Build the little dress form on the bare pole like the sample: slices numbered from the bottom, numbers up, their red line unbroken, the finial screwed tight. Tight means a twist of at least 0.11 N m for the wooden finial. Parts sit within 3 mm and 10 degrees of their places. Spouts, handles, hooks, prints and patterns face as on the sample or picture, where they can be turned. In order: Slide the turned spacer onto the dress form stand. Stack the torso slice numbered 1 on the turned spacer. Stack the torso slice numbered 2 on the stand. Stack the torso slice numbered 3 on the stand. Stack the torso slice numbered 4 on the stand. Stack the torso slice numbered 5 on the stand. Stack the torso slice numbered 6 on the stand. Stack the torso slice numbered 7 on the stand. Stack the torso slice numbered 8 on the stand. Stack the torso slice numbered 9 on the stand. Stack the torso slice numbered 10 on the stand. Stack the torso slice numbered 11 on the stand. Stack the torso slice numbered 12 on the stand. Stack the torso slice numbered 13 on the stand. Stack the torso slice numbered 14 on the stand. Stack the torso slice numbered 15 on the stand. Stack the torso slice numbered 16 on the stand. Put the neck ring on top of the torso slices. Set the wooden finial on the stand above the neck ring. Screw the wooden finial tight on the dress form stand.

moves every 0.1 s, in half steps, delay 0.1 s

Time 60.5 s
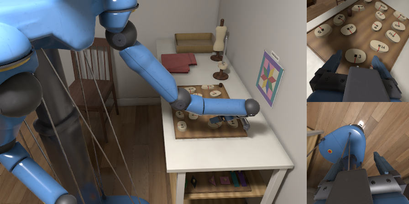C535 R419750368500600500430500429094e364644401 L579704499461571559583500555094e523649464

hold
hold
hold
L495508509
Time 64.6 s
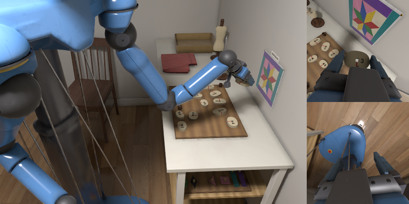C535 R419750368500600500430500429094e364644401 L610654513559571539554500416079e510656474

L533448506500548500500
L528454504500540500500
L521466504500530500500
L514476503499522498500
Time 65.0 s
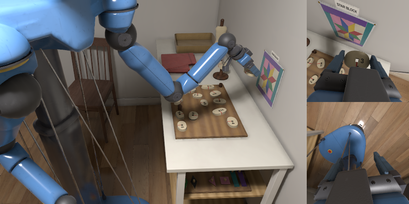C535 R419750368500600500430500429094e364644401 L617642514569571515521500402079e518650483

L507486501500512500500
L502492499500504500500
L500498500
hold
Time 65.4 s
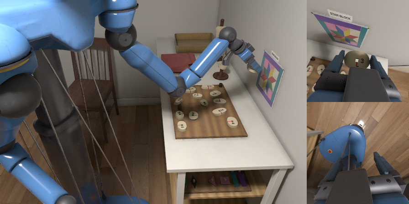C535 R419750368500600500430500429094e363644401 L620638514570571507510500401079e521647486

hold
B500501500
B498503500
B496507500
B494511500
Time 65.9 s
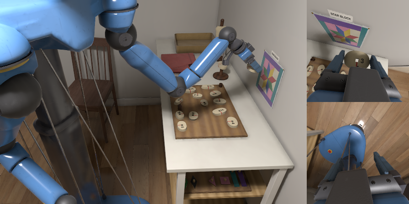C535 R419750369500600500430500429094e364644401 L620638515570571507510500401079e521647487

B492514500
B490517500
B489521500
B487524500
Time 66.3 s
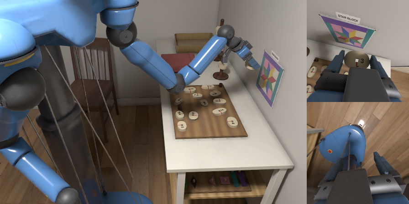C535 R418750377500600500430500429094e363644408 L619638523570571507510500401079e521647493

B485527500
B484529500
B483532500
B481534500
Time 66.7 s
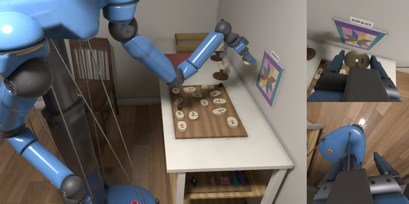C535 R419750391500600500430500429094e364644421 L620638537570571507510500401079e521647507

B480536500
B479538500
B478539500
B478540500
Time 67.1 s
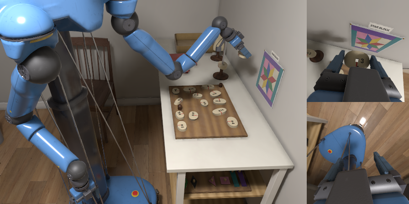C535 R419750409500600500430500429094e364644440 L620638556570571507510500401079e521647525

B478541500
B477542500
B477542500
B477541500
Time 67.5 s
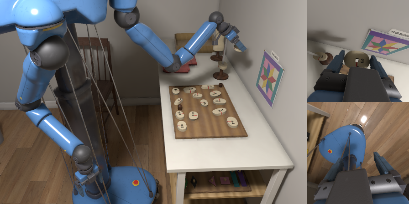C535 R419750431500600500430500429094e364644461 L620638577570571507510500401079e521647546

B477541500
B478540500
B479539500
B479538500
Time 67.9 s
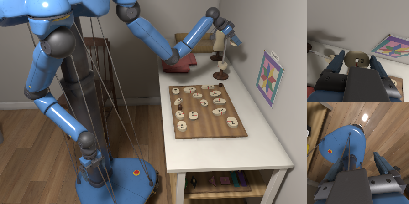C535 R419750451500600500430500429094e363644482 L619638598570571507510500401079e521647567

B480537500
B481535500
B482532500
B483530500
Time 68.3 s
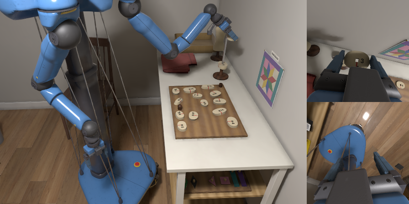C535 R419750470500600500430500429094e364644500 L620638617570571507510500401079e521647586

B485527500
B487524499
B488521500
B490518500
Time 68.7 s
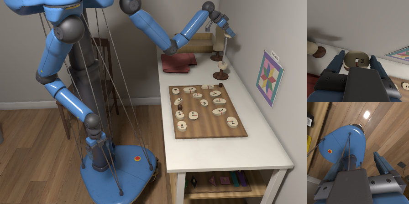C535 R418750483500600500430500429094e363644514 L620638630570571507510500401079e521647600

B492515500
B494512500
B496508500
B498504500
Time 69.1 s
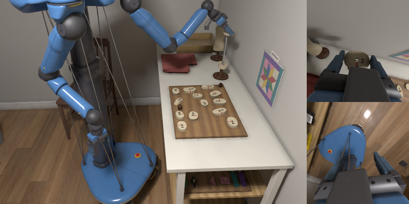C535 R419750490500600500430500429094e364644522 L620638637570571507510500401079e521647608

hold
hold
L494500490
L489506483500502500500
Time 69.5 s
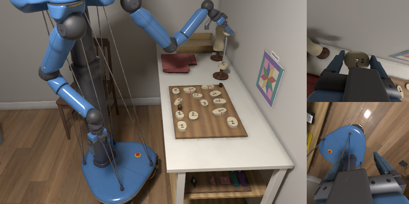C535 R419750491500600500430500429094e364644523 L620638637570571507510500401079e521647609

L490514487
L495518493
L499520498
L499522498
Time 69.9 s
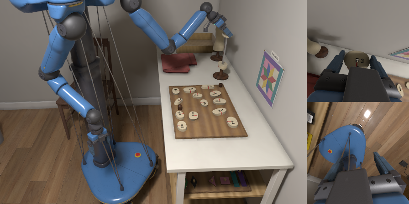C535 R419750491500600500430500429094e364644523 L618641635571570507509500400079e519649607

L499524498
L500524500
L500526500
L500536500
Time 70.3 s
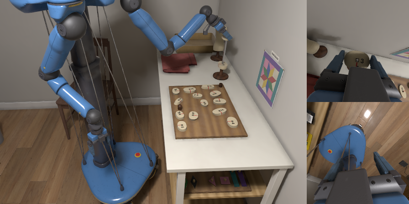C535 R419750491500600500430500429094e364644523 L618646635571570507510500400079e516651606

L501548497
L499560498
L499572498
L500580500
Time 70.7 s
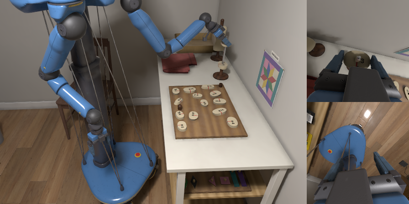C535 R419750491500600500430500429094e364644523 L618658635571571507509500400082e512654604

L499584498500500500497
L499584498500500500508
L499582498
L499576498
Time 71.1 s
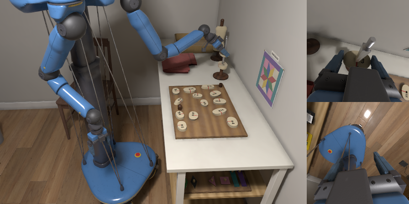C535 R419750491500600500430500429094e364644523 L618677635571571507509500400084e506658602

L501562497
L499548498498500501508
L499532498
L499522498500500500510
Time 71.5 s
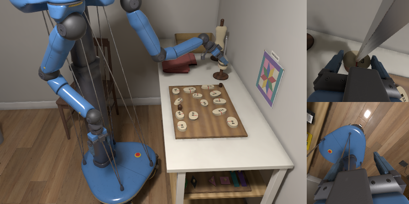C535 R419750491500600500430500429094e364644523 L618690635571571507510500400085e503659601

L499512498
hold
hold
hold
hold
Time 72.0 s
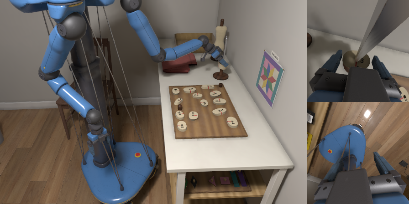C535 R419750491500600500430500429094e364644523 L618692634571571507510500400094e503659600

L501498502
hold
L501498502
hold
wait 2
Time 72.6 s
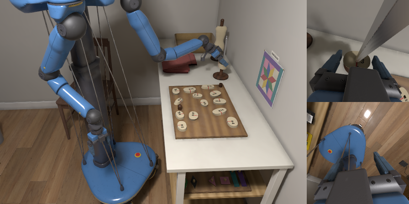C535 R419750491500600500430500429094e364644523 L618691635571571507510500400094e503659601

L484490498
L467480492
L449476476
L442476454500502500500
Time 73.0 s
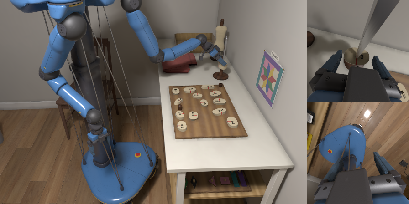C535 R419750491500600500430500429094e364644523 L613689633571571507510500400094e500660600

L455488417
L473504386498504501500
L487514373
L493518371500504500500
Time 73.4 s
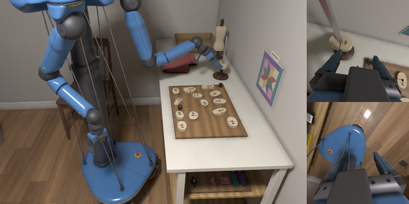C535 R418750491500600500430500429094e364644523 L604687614570571505508500400094e489665592

L493520371500504500500
L492520374500504500500
L492518374500504500500
L491518372500506500500
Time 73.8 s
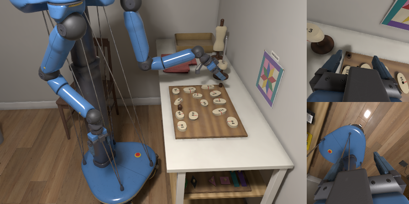C535 R419750491500600500430500429094e364644523 L602692585570571504505501400094e483666586

L493518371
L493518373498504501500
L493518373498504501500
L493518373498504501500
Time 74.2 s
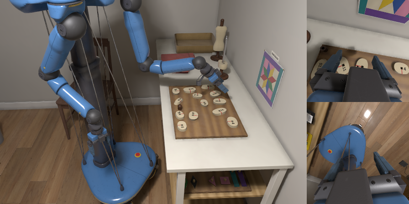C535 R419750491500600500430500429094e364644523 L601696557571571502503500400094e484666582

L492518374500506500500
L492518374
L492518376500504500500
L493516382498504501500
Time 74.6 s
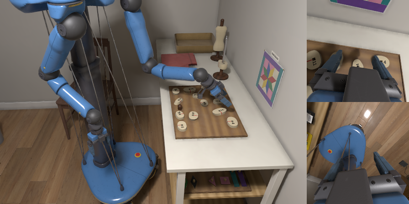C535 R419750491500600500430500429094e364644523 L599700528571571500500501400094e490664573

L493514399498504501500
L495510418
L495508441
L497504462500502500500
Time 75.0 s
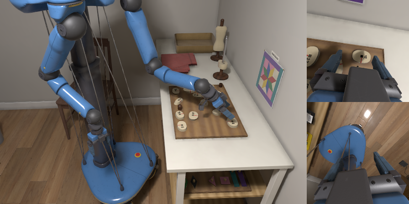C535 R419750491500600500430500429094e364644523 L597703507571571499498500400094e496660562

L499502483
hold
hold
hold
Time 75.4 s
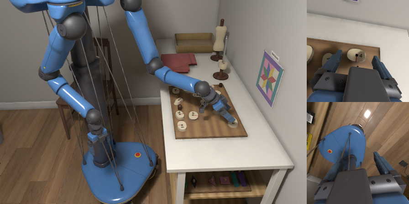C535 R419750491500600500430500429094e364644523 L597703504571571498497501400094e497658559

L506508500
L517516499
L526524500500498500500
L528532499498498501497
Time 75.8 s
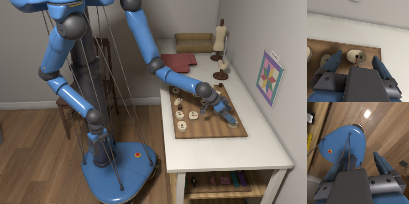C535 R419750491500600500430500429094e364644523 L600706504571571499497500400094e499657559

L520534501498498501500
L512530502
L503524501500500500497
L500516500
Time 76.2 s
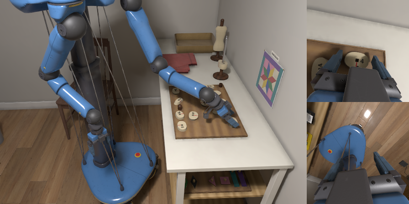C535 R419750491500600500430500429094e364644523 L604713504570571499499500400088e503655556

L499508498500500500497
hold
L498502501500500500497
hold
